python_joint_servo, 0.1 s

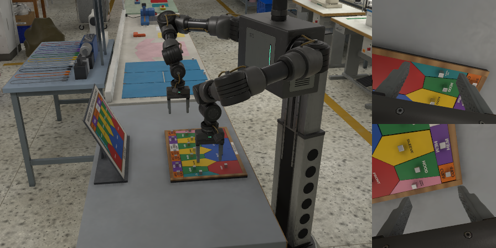R joints 94 53 -123 130 -65 -17 -90, 360 -340 137, 0 0 -100, 95 -31 0, 77. L joints 86 14 -113 112 -69 -13 78, 416 111 115, 1 0 -100, 95 -31 1, 77. Torso joints 838. Base. Camera 1076 1433 955, -35 -83 -42, -92 40 -2
right.servo_j([1.633, 0.932, -2.142, 2.275, -1.133, -0.301, -1.563])
right.gripper.move(0.077)
left.servo_j([1.506, 0.250, -1.971, 1.963, -1.204, -0.224, 1.370])
left.gripper.move(0.077)
torso.move(0.838)
base.move(0.000, 0.000, 0.000)

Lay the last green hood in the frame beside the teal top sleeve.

right.servo_j([1.632, 0.931, -2.142, 2.273, -1.132, -0.300, -1.565])
left.servo_j([1.539, 0.301, -1.965, 2.029, -1.219, -0.205, 1.381])
